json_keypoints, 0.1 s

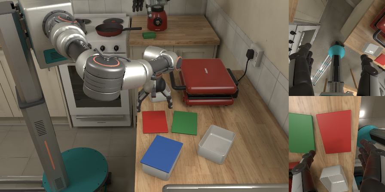R 351 -450 70, 1 0 -100, -88 47 -1, 119, tips 0 -69 145, 23 68 146, 0 68 147, -23 68 147. L 558 37 320, 0 0 -100, 0 -100 0, 126, tips 0 76 145, 23 -74 147, 0 -74 147, -23 -74 147. Base. Camera -82 -1187 719, 38 73 -57, 88 -47 -1
{"right": {"points": [349.9, -450.1, 189.8, 412.0, -482.6, 70.2, 289.3, -417.3, 69.5], "thumb": [0.0, -69.1, 145.1], "index": [23.0, 67.7, 146.5], "middle": [0.0, 67.7, 146.6], "ring": [-23.0, 67.8, 146.6]}, "left": {"points": [557.6, 37.5, 439.9, 557.6, -35.6, 320.0, 557.5, 110.5, 319.9], "thumb": [0.0, 75.7, 144.9], "index": [23.0, -74.0, 146.6], "middle": [0.0, -74.0, 146.6], "ring": [-23.0, -74.0, 146.6]}, "base": [0.0, 0.0, 0.000]}

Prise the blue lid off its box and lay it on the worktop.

{"right": {"points": [340.7, -471.2, 226.7, 400.9, -507.6, 106.8, 280.8, -435.0, 106.6], "thumb": [0.0, -69.5, 145.0], "index": [23.0, 67.3, 146.5], "middle": [0.0, 68.1, 146.7], "ring": [-23.0, 67.8, 146.7]}, "left": {"points": [557.5, 37.4, 439.9, 557.5, -35.7, 319.9, 557.5, 110.4, 319.9]}}
